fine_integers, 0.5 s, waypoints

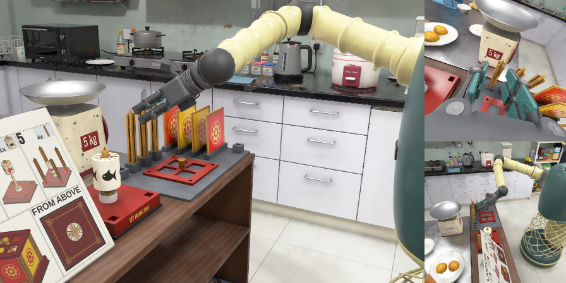R 802 25 191, 83 3 -55, 3 -100 -1, 38. Base. Camera 209 947 468, 38 -87 -31, -91 -41 1
80197,2535,19052,-27509,-405,-14746,3811,0,0,0

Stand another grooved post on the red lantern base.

81270,1756,18094,-27871,425,-14802,3812,2,0,1
